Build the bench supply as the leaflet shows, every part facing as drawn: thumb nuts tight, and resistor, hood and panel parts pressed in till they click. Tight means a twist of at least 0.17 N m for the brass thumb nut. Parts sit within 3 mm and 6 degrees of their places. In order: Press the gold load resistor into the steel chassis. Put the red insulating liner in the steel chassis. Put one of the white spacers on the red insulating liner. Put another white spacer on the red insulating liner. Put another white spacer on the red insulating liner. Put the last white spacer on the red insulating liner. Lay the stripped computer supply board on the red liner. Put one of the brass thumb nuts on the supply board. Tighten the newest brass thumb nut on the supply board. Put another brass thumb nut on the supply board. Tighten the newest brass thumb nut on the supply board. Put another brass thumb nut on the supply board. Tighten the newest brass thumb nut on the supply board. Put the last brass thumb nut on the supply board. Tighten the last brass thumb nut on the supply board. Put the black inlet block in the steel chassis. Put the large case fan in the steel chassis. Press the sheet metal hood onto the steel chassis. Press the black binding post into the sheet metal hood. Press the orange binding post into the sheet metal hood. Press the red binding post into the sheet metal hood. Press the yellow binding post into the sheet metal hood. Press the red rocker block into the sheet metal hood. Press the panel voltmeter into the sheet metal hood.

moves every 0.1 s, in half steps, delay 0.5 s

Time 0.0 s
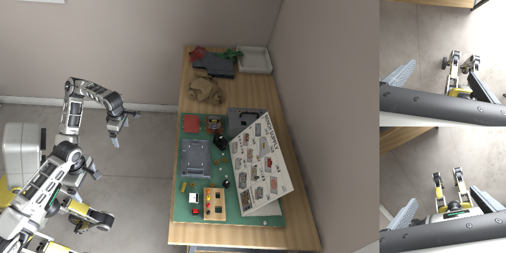C549 R407721364500600500482500402110e372685304 L426730431500600500482500402110e373698474

hold
R500496500 L500496500
R500486500e500486500 L500486500e500486500
R500474500e500472500 L500474500e500472500
R500462500e500462500 L500462500e500462500
R500454500e500460502 L500454500e500458498
R500450500e500458504 L500450500e500456496
R500454500e500458502 L500454500e500458498
R500458500e500458500 L500458500e500458500
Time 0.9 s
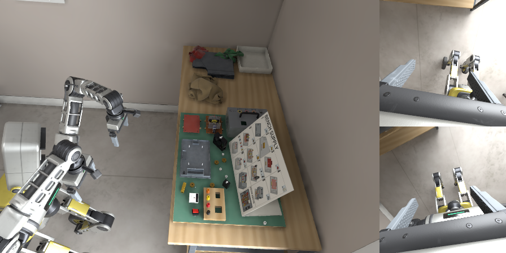C549 R407717364500600500482500402110e372682304 L426726431500600500482500402110e373695474

R500460500e500458498 L500460500e500458500
R500460500e500458498 L500460500e500458500
R500458500e500458500 L500460500e500458500
R500456500e500458500 L500456500e500458500
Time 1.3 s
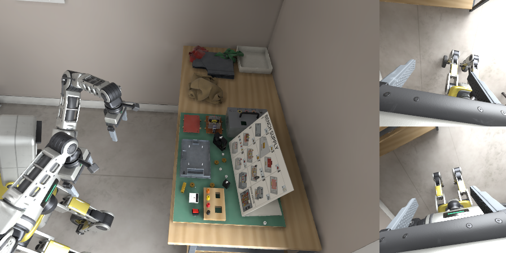C549 R407707364500600500482500402110e371673305 L426716431500600500482500402110e373686473

R500458500e500458500 L500458500e500458500
R500460500e500458500 L500460500e500458500
R500460500e500458500 L500460500e500458500
R500458500e500458500 L500458500e500458500
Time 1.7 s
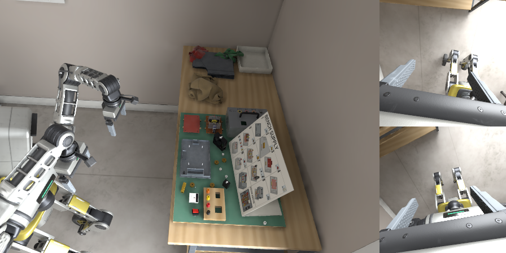C549 R407698364500600500482500402110e371664305 L426707431500600500482500402110e373677473

R500462500e500458498 L500460500e500460502
R500470500e500460496 L500470500e502462504
R500482500e500472496 L500484500e502476504
hold
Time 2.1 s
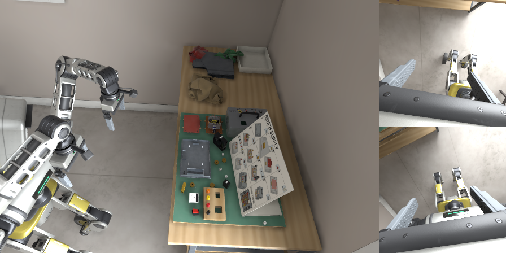C549 R407689364500600500482500402110e371655305 L426698431500600500482500402110e373667473

hold
hold
hold
hold
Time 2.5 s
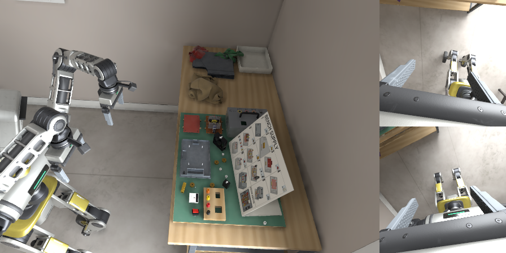C549 R407683364500600500482500402110e372647304 L426692431500600500482500402110e373660474

B500500502
B500500509
B500500519
B500500529
R500500502 B500500539
L500500502 B500500549
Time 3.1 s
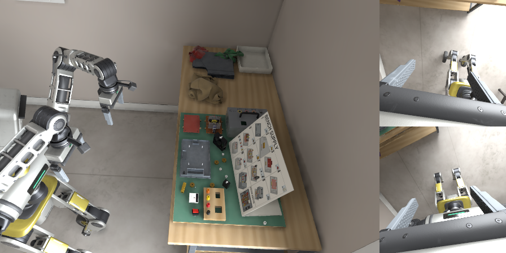C549 R407683364500600500482500402110e372647304 L426692431500600500482500402110e372660474

R500500502 B500500558
L498500502 B500500565
B500500570
B500500574
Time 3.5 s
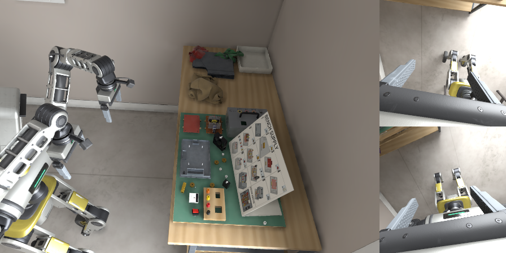C549 R407683369500600500488500401110e377647307 L422692437500600500488500401110e364660477

B500500578
B500500580
B500500580
B500500579
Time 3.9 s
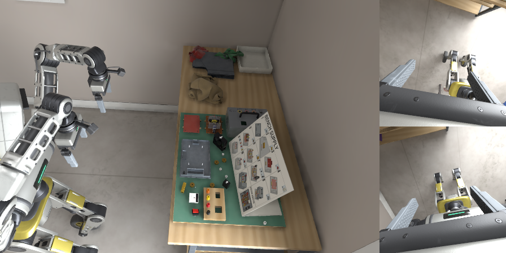C549 R406683382500600500506500400110e388647316 L409692451500600500506500400110e343660480

B500500577
B500500573
B500500568
B500500561
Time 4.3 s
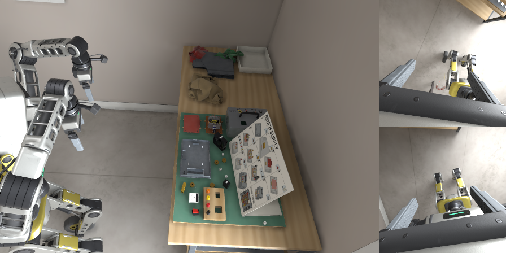C549 R402683397500600500529500404110e400647330 L388692466500600500529500404110e318660478

B500500553
B500500544
B500500535
L502498500 B500500525
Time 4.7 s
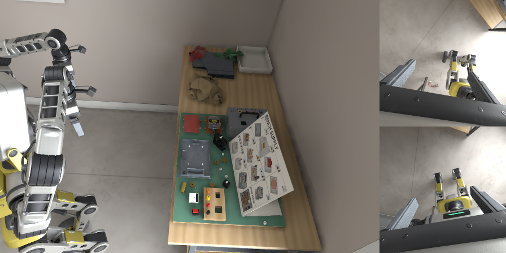C549 R395683411500600500550500414110e408647345 L365692475500600500550500414110e294660471

B500500514
R502500498 L502500500 B501500505
B507500500
B516500499
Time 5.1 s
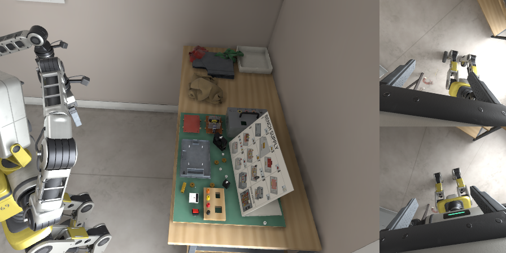C549 R388683420500600500563500422110e411647355 L349692478500600500563500422110e281660464

B526500500
L504502502 B535500501
B544500500
B551500500
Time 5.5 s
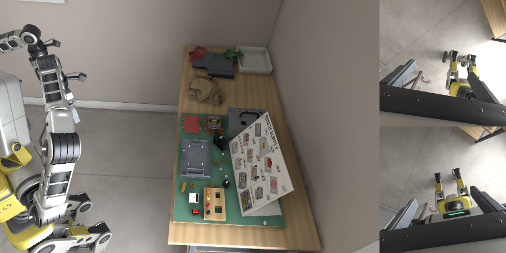C549 R386683421500600500566500425110e412647357 L346692478500600500566500425110e280660464

B557500500
B561500501
B565500500
B568500500
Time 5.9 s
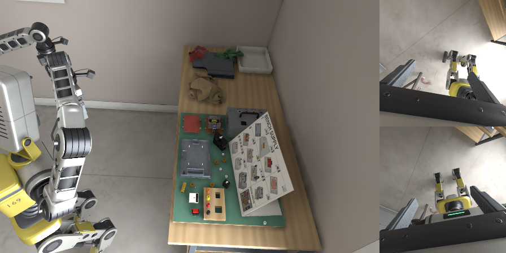C549 R396682429500600500566500424110e423647366 L355692486500600500566500425110e291660473

B570500500
B569500500
B568500500
B565500501
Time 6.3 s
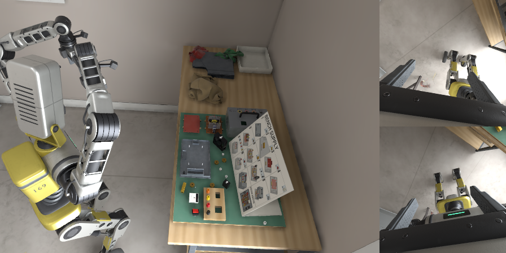C549 R415683446500600500566500425110e443647383 L374692503500600500566500425110e310660490

B561500501
B555500500
B548500500
B541500500
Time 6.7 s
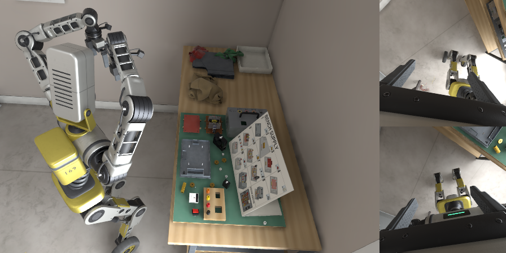C549 R438683466500600500566500424110e465647403 L397692523500600500566500425110e333660510

B533500500
B524500500
B514500500
B506500499
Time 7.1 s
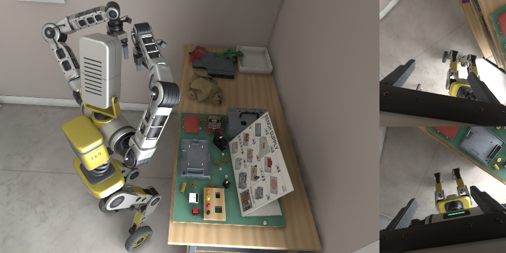C549 R457683483500600500566500425110e484647419 L416692539500600500566500425110e351660526

B501500493
B499500482
B500500470
L502500500 B500500459
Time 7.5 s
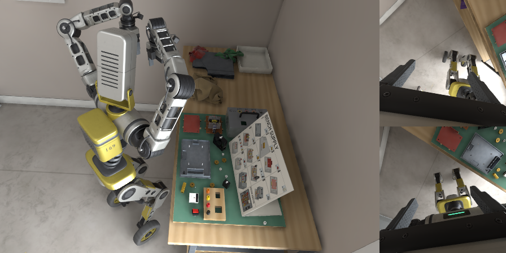C549 R467683491500600500566500425110e492647426 L426692548500600500566500425110e360660533

B500500449
L502500498 B500500440
R500500498 B501500432
L502500500 B501500427
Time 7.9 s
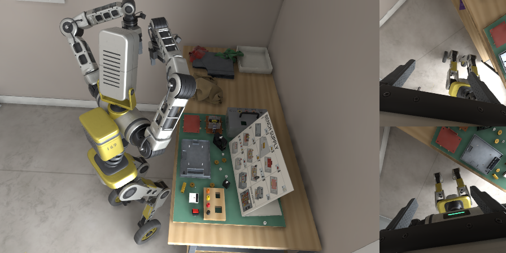C549 R469683489500600500563500422110e491647423 L430692548500600500563500422110e364660536

B500500424
B500500422
B500500422
B500500424
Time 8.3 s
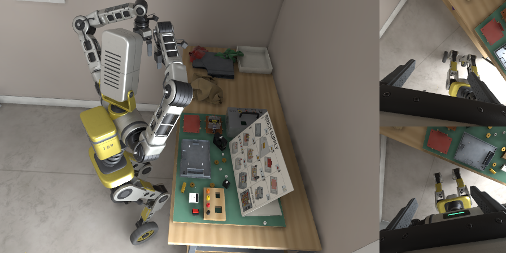C549 R476683481500600500550500413110e487647410 L447692544500600500550500413110e382660543

B500500429
B500500435
B500500442
B500500451
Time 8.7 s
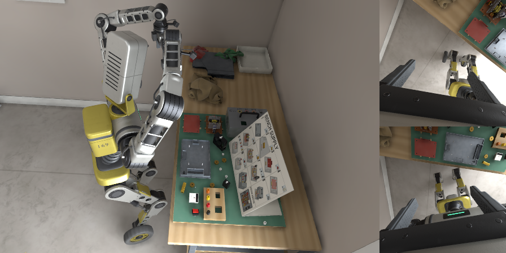C549 R483683466500600500528500404110e478647395 L470692535500600500528500404110e407660549

B500500462
B500500474
L498500502 B500500485
R500500502
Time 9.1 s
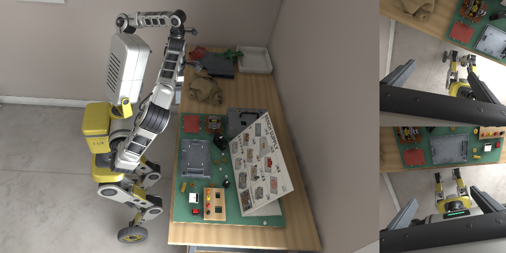C549 R487683452500600500508500400110e468647384 L489692522500600500508500400110e428660549

hold
hold
hold
L500500500
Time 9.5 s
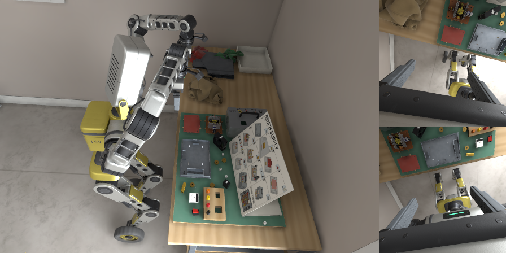C549 R488683445500600500498500400110e462647380 L497692514500600500498500400110e437660548

hold
hold
hold
L499500506
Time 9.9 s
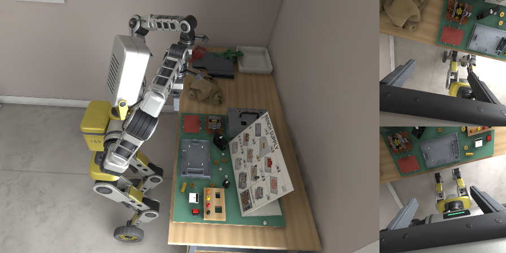C549 R488683445500600500497500400110e462647380 L497692514500600500497500400110e437660548

L499502516498500498500
L497506528496498498500e484514517
L496508540494498497500e478520520
L494512548492500495500e474528526
L493520556490502495500e471538533
L492528562488502495500e471546535
L492536564488504495500e472556538
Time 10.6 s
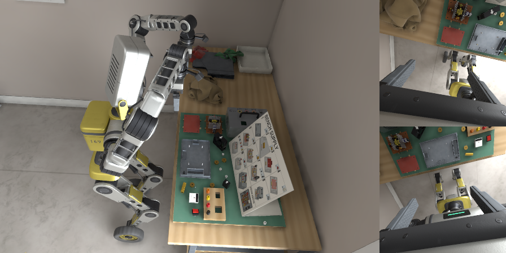C549 R488683445500600500497500400110e462647380 L497692517501600499497499400110e436662550

L492546560488508495500e476564540
L495556554486512497500e484572539
L500566544484518497500e493576535
L507574531484522497500e501582532
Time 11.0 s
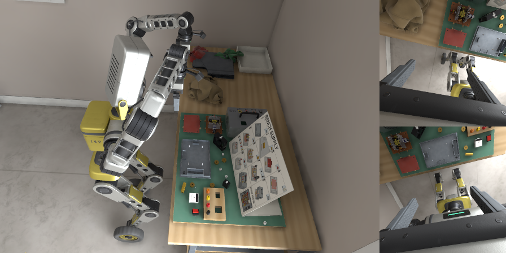C549 R488683445500600500497500400110e462647380 L495695528504600492497493400110e430670557

L515578515486528495500e513586529
L520582500488534495500e528584523
L528580483490540495500e543578516
L535576467492546495500e555574511
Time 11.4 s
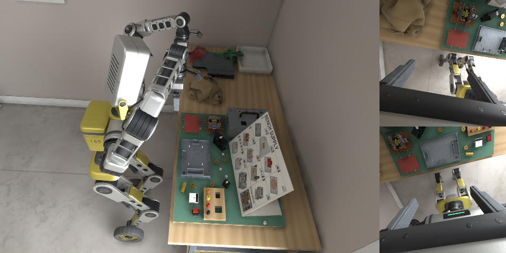C549 R488683445500600500497500400110e462647380 L494706540507598481490482402110e426685565

L538568453497550494500e566568502
Re500500500 L542560442501552492500e573556495
L543550432503554490500e577544489
L545538426507558489500e582530484
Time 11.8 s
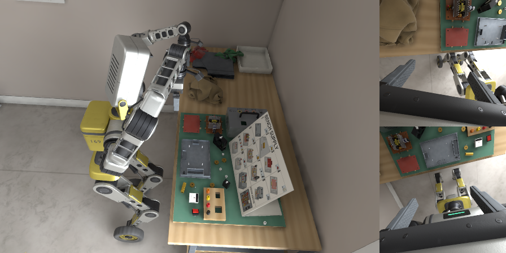C549 R488683445500600500497500400110e462647380 L497723542505595470467473410110e432703570

L539532425511556489500e580516477
L535520431513552487500e577504473
L530514435515550487500e569494472
L527508442515548487500e565484470
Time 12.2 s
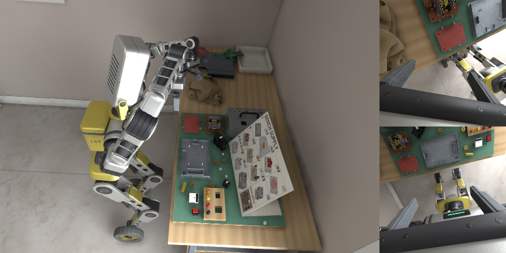C549 R488683445500600500497500400110e462647380 L506737532498594467435474429110e447716570

L523504450517542490500e555484471
L518502457517536490500e549482472
Re500500498 L515500463515532491500e538478475
L513500473515526493500e530480479
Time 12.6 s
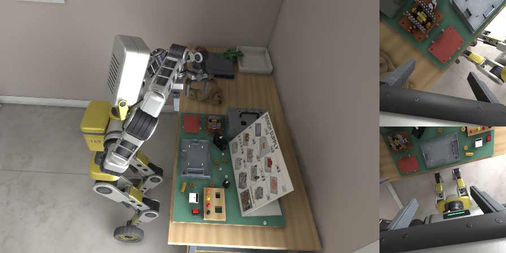C549 R488683445500600500497500400110e462647380 L514743516494597477410485460110e464717564

L510498481513520493500e524484482
L507498487509514495500e515486487
L505498492504508498500
hold
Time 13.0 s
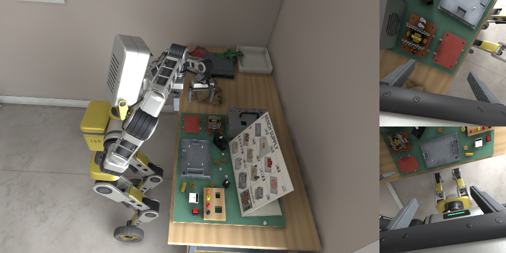C549 R488683445500600500497500400110e462647380 L519744506497600492401496488110e474713558

hold
hold
R501514492
R504532480500502500493
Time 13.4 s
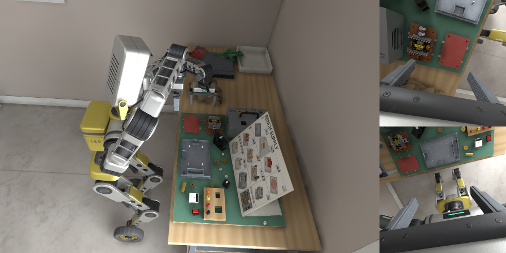C549 R488683445500600500497500400110e462647380 L521744502500600500400500502110e478710555

R509556465500506500500
R513578451500508500488e505512442
R513594443500508500500e506516434
R514600439500508500494e508522434
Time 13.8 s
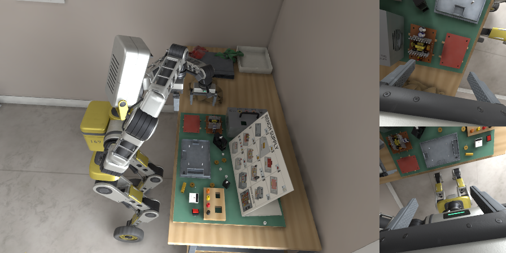C549 R488683445500600500497500400110e463647380 L521744501500600500400500503110e478710555

R514604437500508500500e510528439
R514604437500508500494e509530443
R514602439500508500500e511532447
R514602439500508500494e511534451
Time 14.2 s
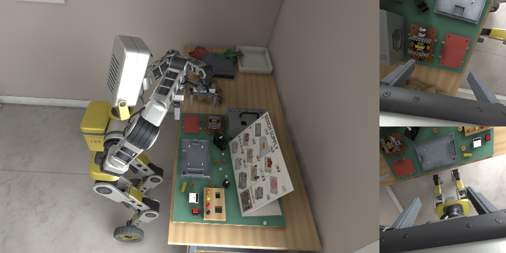C549 R490697437500600500493500400096e464650368 L521744502500600500400500503110e478710555

R514602437500510500500e510536455
R514602437500510500493e512536457
R514604439500508500500e514540461
R514604441500506500496e525562452
